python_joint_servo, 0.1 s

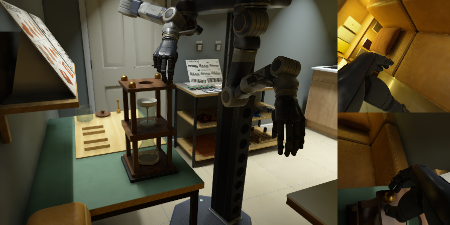R joints 3 105 -99 103 68 -59 66, 389 127 390, 0 -1 -100, 73 68 -1, 32, tips 15 23 124, 23 70 125, 6 70 125, -10 40 63, -21 39 57. L joints 83 -6 -7 123 17 -84 -27, 223 481 236, 0 0 -100, -70 -72 0, 96, tips 15 12 123, 21 -106 124, 4 -106 125, -13 -107 122, -28 -104 102. Torso joints 764. Base. Camera 853 857 547, -51 -80 -32, -85 53 0
right.servo_j([0.061, 1.836, -1.735, 1.797, 1.195, -1.038, 1.159])
right.gripper.move(0.032)
right.move_thumb(0.015, 0.023, 0.124)
right.move_index(0.023, 0.070, 0.125)
right.move_middle(0.006, 0.070, 0.125)
right.move_ring(-0.010, 0.040, 0.063)
right.move_little(-0.021, 0.039, 0.057)
left.servo_j([1.443, -0.106, -0.117, 2.152, 0.299, -1.474, -0.472])
left.gripper.move(0.096)
left.move_thumb(0.015, 0.012, 0.123)
left.move_index(0.021, -0.106, 0.124)
left.move_middle(0.004, -0.106, 0.125)
left.move_ring(-0.013, -0.107, 0.122)
left.move_little(-0.028, -0.104, 0.102)
torso.move(0.764)
base.move(0.000, 0.000, 0.000)

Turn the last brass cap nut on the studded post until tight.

right.servo_j([0.156, 1.783, -1.705, 1.760, 1.368, -0.852, 0.661])
right.move_ring(-0.010, 0.041, 0.065)
right.move_little(-0.021, 0.038, 0.059)
left.servo_j([1.443, -0.108, -0.117, 2.152, 0.299, -1.471, -0.473])
torso.move(0.765)
